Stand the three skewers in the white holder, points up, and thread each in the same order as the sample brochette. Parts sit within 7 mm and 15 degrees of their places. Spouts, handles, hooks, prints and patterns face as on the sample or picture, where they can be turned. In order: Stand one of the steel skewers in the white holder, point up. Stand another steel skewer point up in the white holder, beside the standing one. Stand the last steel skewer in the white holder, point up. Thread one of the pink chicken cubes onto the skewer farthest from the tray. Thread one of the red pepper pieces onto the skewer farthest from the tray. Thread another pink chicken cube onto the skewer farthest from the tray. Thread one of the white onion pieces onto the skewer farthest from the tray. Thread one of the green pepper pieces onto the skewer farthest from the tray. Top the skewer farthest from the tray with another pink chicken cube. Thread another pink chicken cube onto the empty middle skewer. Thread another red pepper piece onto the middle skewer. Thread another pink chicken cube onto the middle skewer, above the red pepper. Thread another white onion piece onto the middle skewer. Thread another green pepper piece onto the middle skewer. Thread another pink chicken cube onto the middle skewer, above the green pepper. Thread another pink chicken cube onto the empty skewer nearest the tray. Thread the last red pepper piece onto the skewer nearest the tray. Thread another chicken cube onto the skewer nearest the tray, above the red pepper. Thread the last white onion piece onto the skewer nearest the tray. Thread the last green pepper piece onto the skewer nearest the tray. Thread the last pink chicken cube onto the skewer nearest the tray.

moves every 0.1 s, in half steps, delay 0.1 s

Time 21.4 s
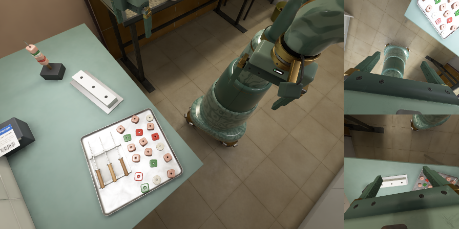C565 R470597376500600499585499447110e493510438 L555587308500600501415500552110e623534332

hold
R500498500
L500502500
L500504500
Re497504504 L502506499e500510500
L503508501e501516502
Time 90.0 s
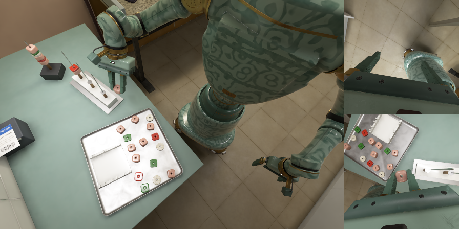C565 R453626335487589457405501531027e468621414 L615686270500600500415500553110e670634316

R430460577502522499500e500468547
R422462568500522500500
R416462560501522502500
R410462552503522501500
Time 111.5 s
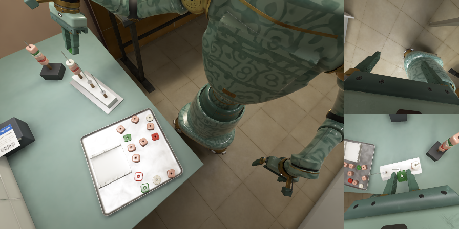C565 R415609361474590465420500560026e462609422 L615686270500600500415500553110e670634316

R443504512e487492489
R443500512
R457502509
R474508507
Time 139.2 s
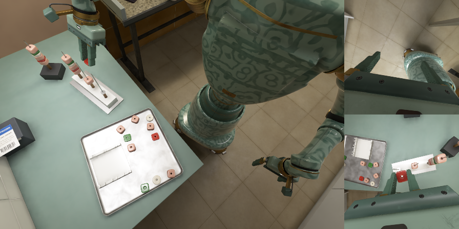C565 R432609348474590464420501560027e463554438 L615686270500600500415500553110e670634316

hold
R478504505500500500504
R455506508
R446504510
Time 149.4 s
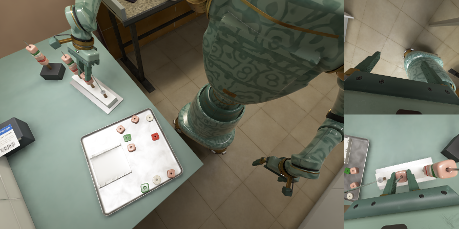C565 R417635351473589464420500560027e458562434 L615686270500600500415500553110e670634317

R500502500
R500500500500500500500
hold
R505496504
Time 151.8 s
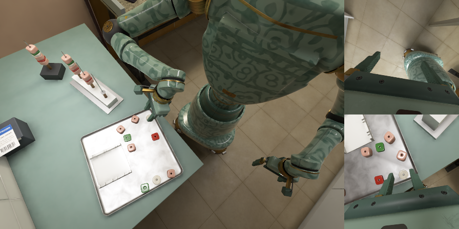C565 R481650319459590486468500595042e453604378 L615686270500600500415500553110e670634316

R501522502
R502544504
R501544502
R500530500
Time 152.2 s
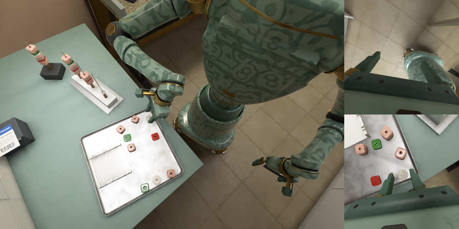C565 R482658320459590486468500595042e454608380 L615686270500600500415500552110e670634316

R501518502497500499500
R501510502
hold
R500500500
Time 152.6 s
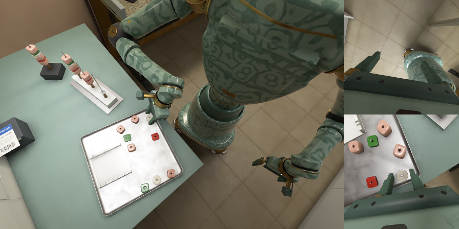C565 R482660320459590485469501595042e455609381 L615686270500600500415500553110e670634316

R500500500500500500495
hold
R501500502500500500495
hold
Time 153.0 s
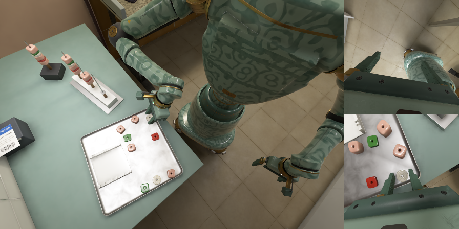C565 R481661320459590486469501595034e455609381 L615686270500600500415500553110e670634316

R500498500500500500495
hold
R500498500500500500495
hold
R500500500500500500495
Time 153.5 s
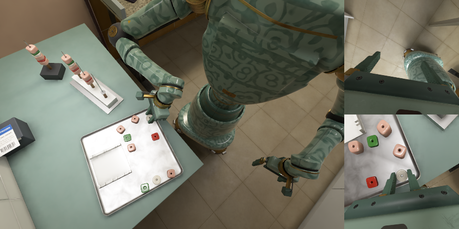C565 R482660320459590486469501595029e455609381 L615686270500600500415500553110e670634316

hold
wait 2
R501464502
R496430502
R480412506500494500500
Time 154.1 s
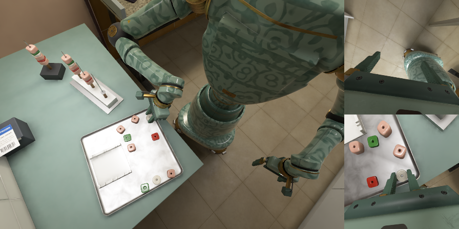C565 R482658320460590485468501595029e454608381 L615686270500600500415500553110e670634316

R465406511501486502500
R452408516501482502500
R442410519500478500500
R440414520500476500500
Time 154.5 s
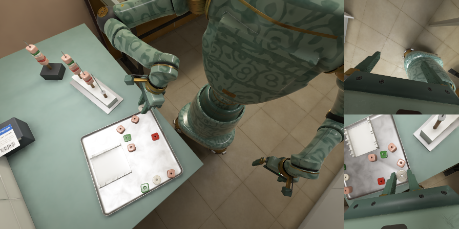C565 R475638322460590482460501592029e448595386 L615686270500600500415500553110e670634316

R439414521500476500500
R434420525500476500500
R432430533500474500500
R427442545500474500500
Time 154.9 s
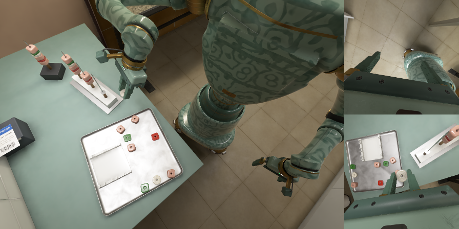C565 R461619327465590475444501583029e446582404 L615686270500600500415500552110e670634316

R421456552501474502500
R421472560501472502500
R423486565498474501500
R432494560498478501500
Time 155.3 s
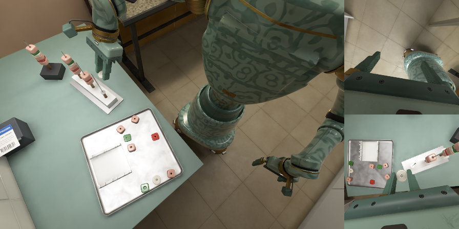C565 R444610338471590469428501570029e453568427 L615686270500600500415500553110e670634316

R448500547499484503500
R471502526501490502500
R491502509500496500500
R501500502
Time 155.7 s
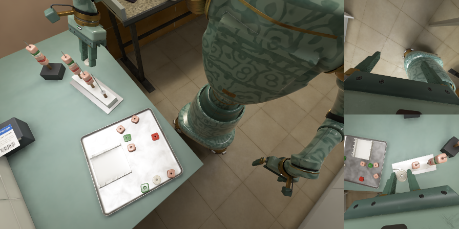C565 R432609348474590465420501560029e462559438 L615686270500600500415500552110e670634316

hold
R496500502500500500504
R478502505
R459504508
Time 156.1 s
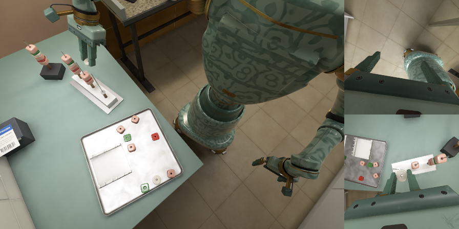C565 R431609348474590464420501560028e462559439 L615686270500600500415500553110e670634316

R447504512
R446502513
R460502510
R477508508501500502500
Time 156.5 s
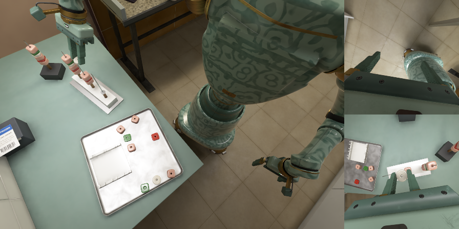C565 R421610350475590464420501560028e462559438 L615686270500600500415500553110e670634316

R491518505
R498530501
R500552500
R500576500
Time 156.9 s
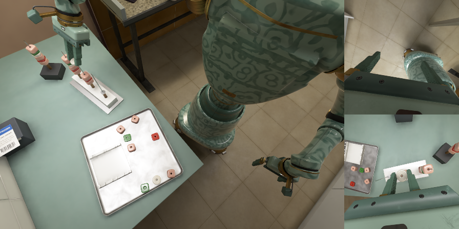C565 R418615351474590464420501560028e461560437 L615686270500600500415500553110e670634316

R500582500
R501572502
R501542502
R503518501
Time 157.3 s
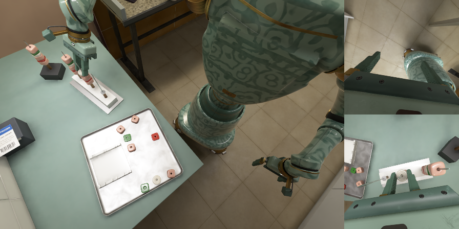C565 R418629351474590464420501560028e460562436 L615686270500600500415500553110e670634316

hold
hold
R500506500
R500502500503500496512
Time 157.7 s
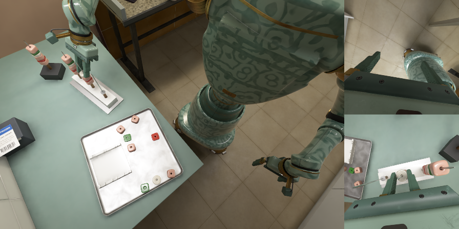C565 R418630351473589464420500560028e459562436 L615686270500600500415500553110e670634316

hold
R500498500
hold
R503496505
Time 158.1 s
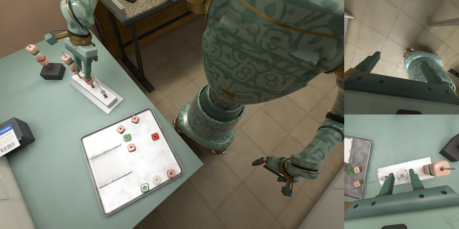C565 R418630351475590465420501560040e459562435 L615686270500600500415500553110e670634316

R517492525
R538486543
R564490541500492500500e542466541
R579502522500486500500
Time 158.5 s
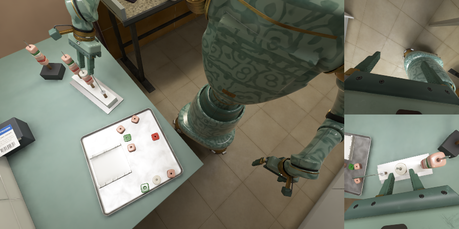C565 R422629356474590465420501560040e463557439 L615686270500600500415500553110e670634316

R583518486500480500500
R581530453500474500500
R574534434499470498500
R569534428499470498500
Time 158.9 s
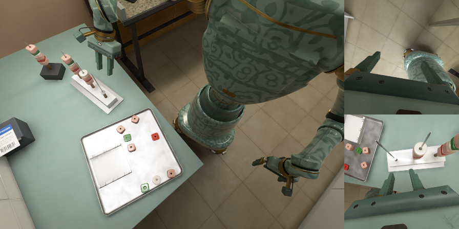C565 R440632354479590461412500548040e465556441 L615686270500600500415500552110e670634316

R560534421500470500500
R552532414500470500500
R541530411500472500500
R532526406500472500500
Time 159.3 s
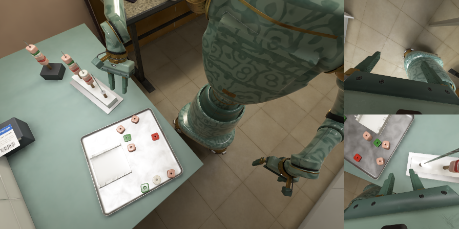C565 R453639337489590458403501526040e455569429 L615686270500600500415500553110e670634316

R524526404500472500500e470566412
R519524402500472500500
R516524401498472501500
R514524405498474501500
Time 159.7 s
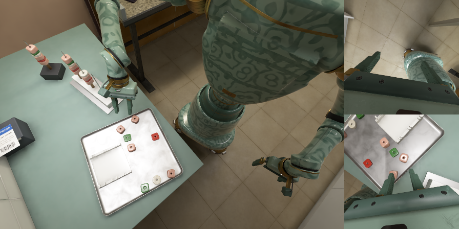C565 R459645315499590457400501505040e448584410 L615686270500600500415500552110e670634317

R511518418500478500500
R508514437498482501500
R505508466
R502500490
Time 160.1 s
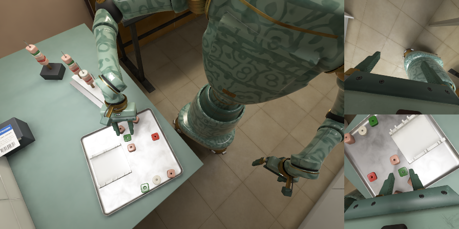C565 R462650297506590457401501487040e448593392 L615686270500600500415500553110e670634317

R500498500500500500500
hold
hold
hold
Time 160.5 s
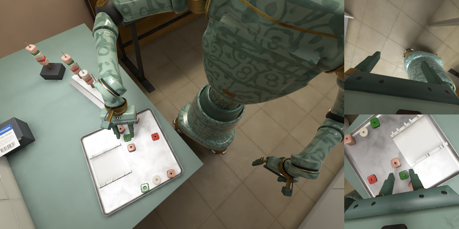C565 R462650295507590457401500486040e448593391 L615686270500600500415500552110e670634317

hold
R499498503
hold
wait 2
R499522503
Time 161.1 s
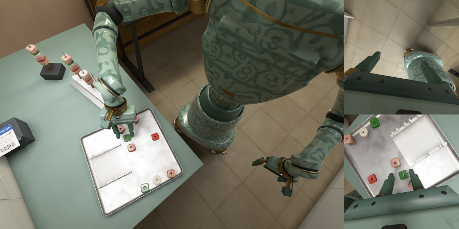C565 R462650296507590457401500486040e448593391 L615686270500600500415500553110e670634317

R497544504
R499544503
R500530500
R500518500
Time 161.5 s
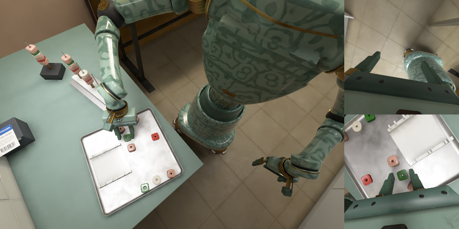C565 R462657296507590457401501486040e449596391 L615686270500600500415500553110e670634317

R500510500
R501504502
hold
hold
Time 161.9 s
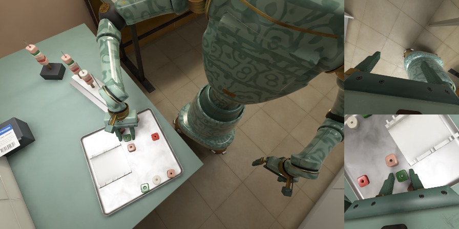C565 R462660296507590457401500486040e449597391 L615686270500600500415500553110e670634317

R500500500500500500495
hold
R500500500500500500495
R501498502
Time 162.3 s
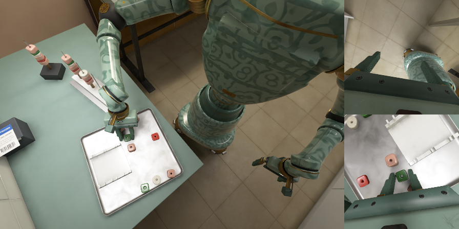C565 R462660296507590457401500486030e449597391 L615686270500600500415500553110e670634317

R501498502500500500495
hold
R500494500
R500466500500500500495
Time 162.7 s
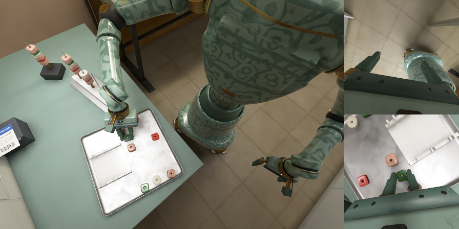C565 R462660296507590457401501486028e449597391 L615686270500600500415500553110e670634317

R498438505500502500500
R495426530500510500500
R488426556500518500505
R483434576500524500500
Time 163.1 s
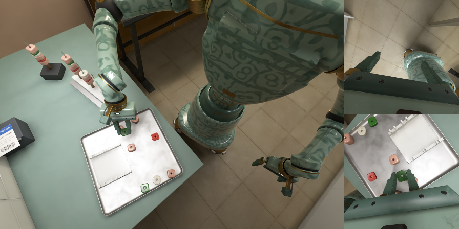C565 R461647301504590456400500491027e447592394 L615686270500600500415500553110e670634317

R482444586502528499500
R481448589501530497500
R480450592500530500500
R478450593500532500500
